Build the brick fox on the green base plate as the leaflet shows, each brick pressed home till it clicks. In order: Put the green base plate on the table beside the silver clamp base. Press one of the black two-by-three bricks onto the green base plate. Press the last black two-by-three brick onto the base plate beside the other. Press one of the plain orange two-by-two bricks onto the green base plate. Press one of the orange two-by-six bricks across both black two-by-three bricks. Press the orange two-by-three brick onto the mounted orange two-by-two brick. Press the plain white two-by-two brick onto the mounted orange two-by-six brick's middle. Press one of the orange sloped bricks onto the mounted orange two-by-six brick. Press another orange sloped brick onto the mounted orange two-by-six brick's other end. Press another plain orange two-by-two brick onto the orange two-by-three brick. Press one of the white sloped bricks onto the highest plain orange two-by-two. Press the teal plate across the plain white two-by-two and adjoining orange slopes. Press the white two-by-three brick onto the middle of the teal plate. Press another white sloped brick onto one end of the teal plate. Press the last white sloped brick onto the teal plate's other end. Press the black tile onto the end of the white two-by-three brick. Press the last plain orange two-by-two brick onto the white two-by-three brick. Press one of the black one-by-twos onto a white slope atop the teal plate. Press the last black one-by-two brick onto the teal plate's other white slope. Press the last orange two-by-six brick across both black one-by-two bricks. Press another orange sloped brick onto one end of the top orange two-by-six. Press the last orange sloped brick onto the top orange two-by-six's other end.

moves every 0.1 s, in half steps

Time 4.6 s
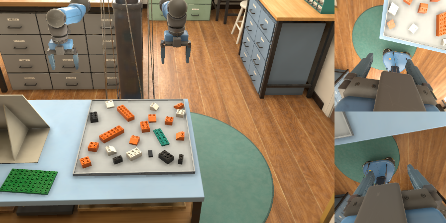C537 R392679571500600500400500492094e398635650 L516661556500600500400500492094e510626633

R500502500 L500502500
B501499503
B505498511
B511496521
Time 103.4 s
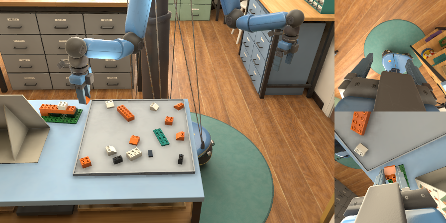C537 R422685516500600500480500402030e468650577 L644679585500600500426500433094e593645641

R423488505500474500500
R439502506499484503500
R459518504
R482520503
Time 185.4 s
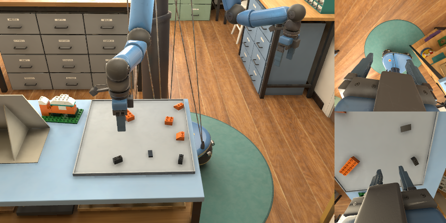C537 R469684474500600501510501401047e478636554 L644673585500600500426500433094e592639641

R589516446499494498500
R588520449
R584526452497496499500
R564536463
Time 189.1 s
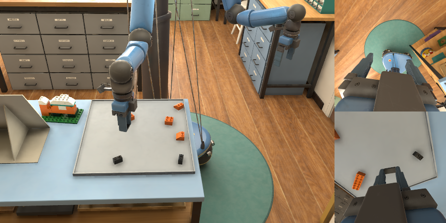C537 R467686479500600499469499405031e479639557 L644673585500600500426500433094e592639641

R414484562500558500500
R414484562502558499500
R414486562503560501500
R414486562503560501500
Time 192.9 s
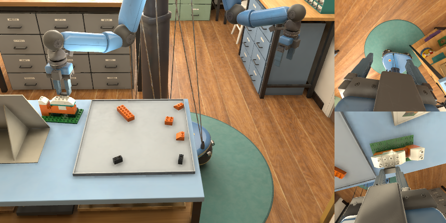C537 R401683526500600500400500507031e460643577 L644674585500600500426500433094e592639641

hold
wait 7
R500510500
R500514500
R500516500
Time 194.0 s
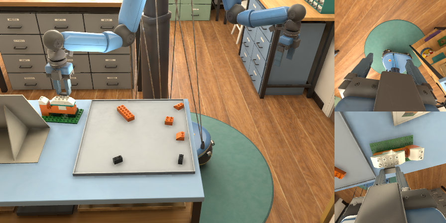C537 R401683526499600499400500507031e460643577 L644673585500600500426500433094e592639641

R500518500502500499500
hold
hold
R500514500
R500510500
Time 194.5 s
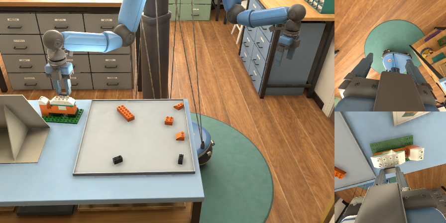C537 R401683526500600499400500507031e460643577 L644674585500600500426500433094e592639641

hold
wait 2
R500512500
R500516500
R500520500
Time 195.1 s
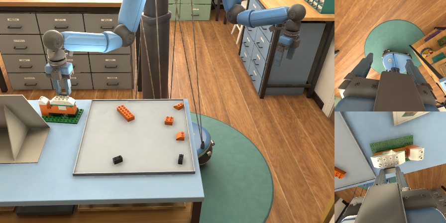C537 R401683526500600499400500507031e460643577 L644673585500600500426500433094e592639641

R500524500
hold
R500522500
R500516500
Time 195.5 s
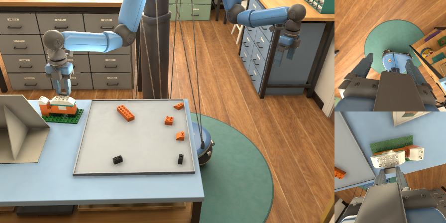C537 R401683526500600499400500507031e460643577 L644674585500600500426500433094e592639641

R500510500
R500508500
hold
hold
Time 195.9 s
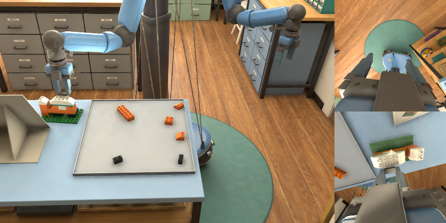C537 R401683526500600500400500507031e460643577 L644674585500600500426500433094e592639641

R500514500
R500520500
R500524500
R500528500
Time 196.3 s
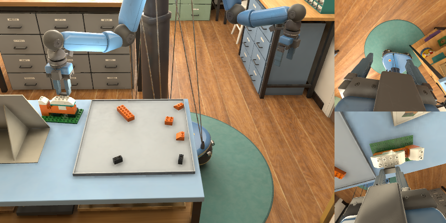C537 R401683526500600499400500507031e460643577 L644674585500600500426500433094e592639641

R500530500
R500528500
R500518500
R500510500
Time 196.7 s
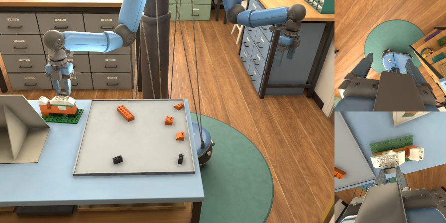C537 R401683526499600499400499507031e460643578 L644674585500600500426500433094e592639641

R500508500
hold
hold
hold
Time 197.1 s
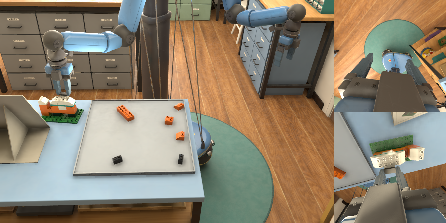C537 R401683526500600500400500507031e460643577 L644673585500600500426500433094e592639641

R501506497
hold
R501506497
R501504497
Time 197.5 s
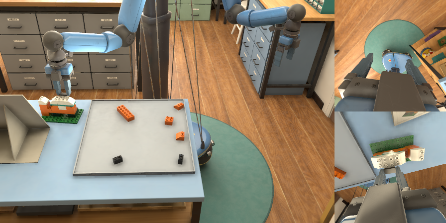C537 R401684525500600500400500508031e460643577 L644673585500600500426500433094e592639641

hold
hold
R500504500
R498506501
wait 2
R500510500
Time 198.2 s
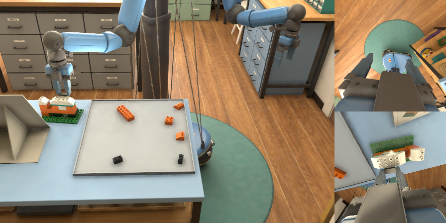C537 R401684525500600500400500507031e460643577 L644673585500600500426500433094e592639641

R500514500
R500514500
R500512500
hold
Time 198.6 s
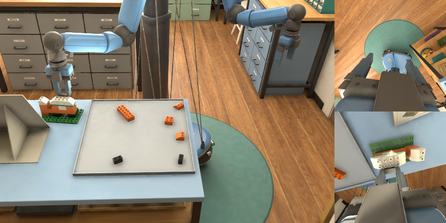C537 R401684525500600500400500507031e460643577 L644673585500600500426500433094e592639641

hold
R500508500
R500504500
hold
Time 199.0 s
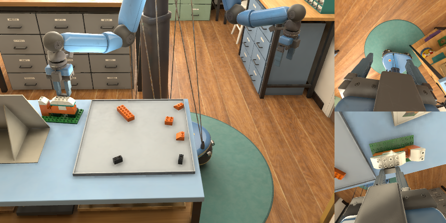C537 R401684525500600500400500507031e460643577 L644674585500600500426500433094e592639641

hold
hold
R498504501500500500510
R500504500500500500509
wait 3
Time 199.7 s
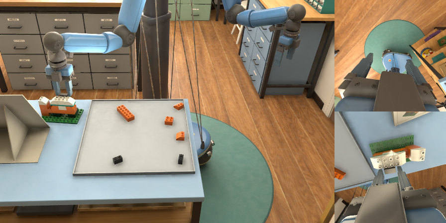C537 R401685525500600500400500507040e460643577 L644673585500600500426500433094e592639641

hold
R500492500
R500474500
R511468498500500500508
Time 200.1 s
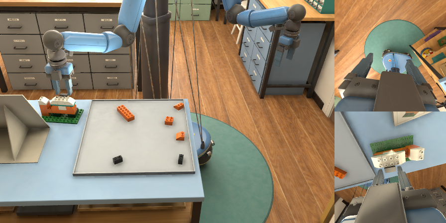C537 R402682525500600500400500507040e460643577 L644673585500600500426500433094e592639641

R531474496
R556488493500502500500
R576504487
R592516485502502499500
